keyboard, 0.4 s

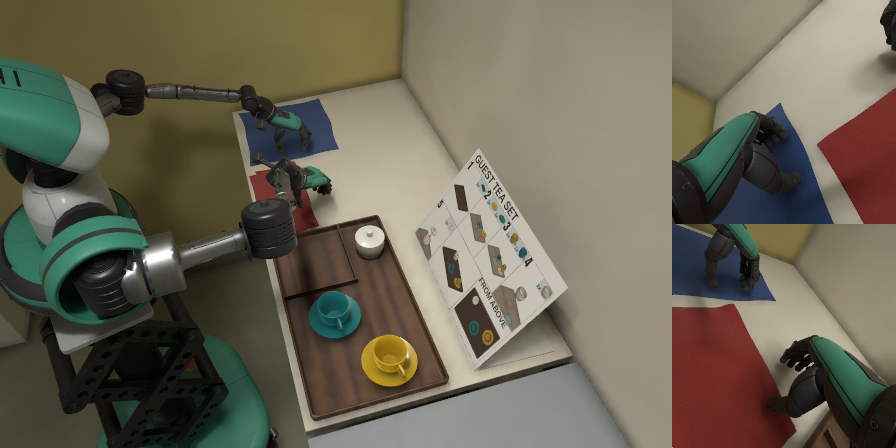R -134 1098 1083, -3 100 7, 61 -4 79, 55, tips 15 12 125, 21 82 126, 4 82 125, -12 82 122, -28 84 110. L -192 1113 1313, 0 100 -1, -97 0 -23, 56, tips 15 -11 124, 21 -82 125, 4 -82 125, -13 -82 122, -28 -84 109. Base. Camera 1142, -4 75 66, 100 5 0

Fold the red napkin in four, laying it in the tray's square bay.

R> a22 f2 w11 k1 q15 l1
